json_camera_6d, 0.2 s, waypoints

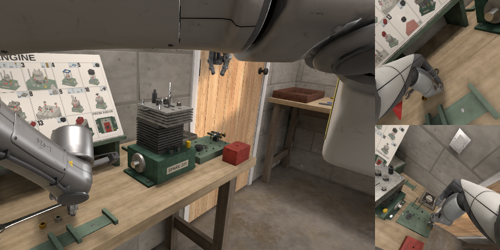R 112 -200 911, -6 95 29, -73 -25 64, 12, tips 15 31 134, 17 71 136, 7 47 80, -11 43 71. L -296 210 622, -6 95 30, 66 26 -70, 0, tips 17 -40 134, 17 -64 136, 7 -48 72, -11 -45 63. Base. Camera 422, 6 -95 -29
{"right": {"position": [0.112, -0.200, 0.911], "rotation": [-0.685, 0.173, -0.708, -0.726, -0.247, 0.642], "gripper": 0.012, "thumb": [0.015, 0.031, 0.134], "index": [0.017, 0.071, 0.136], "middle": [0.007, 0.047, 0.080], "ring": [-0.011, 0.043, 0.071]}, "left": {"position": [-0.296, 0.210, 0.622], "rotation": [0.746, -0.153, 0.648, 0.663, 0.260, -0.702], "gripper": 0.000, "thumb": [0.017, -0.040, 0.134], "index": [0.017, -0.064, 0.136], "middle": [0.007, -0.048, 0.072], "ring": [-0.011, -0.045, 0.063]}, "base": [0.000, 0.000, 0.000]}

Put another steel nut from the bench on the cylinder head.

{"right": {"position": [0.113, -0.200, 0.911], "rotation": [-0.685, 0.173, -0.708, -0.726, -0.247, 0.642], "gripper": 0.012, "thumb": [0.015, 0.030, 0.134], "index": [0.017, 0.070, 0.135], "middle": [0.007, 0.047, 0.080], "ring": [-0.011, 0.043, 0.071]}, "left": {"position": [-0.294, 0.197, 0.619], "rotation": [0.746, -0.153, 0.648, 0.663, 0.259, -0.702], "gripper": 0.000, "thumb": [0.018, -0.050, 0.131], "index": [0.019, -0.053, 0.132], "middle": [0.007, -0.048, 0.070], "ring": [-0.011, -0.045, 0.061]}, "base": [0.000, 0.000, 0.000]}
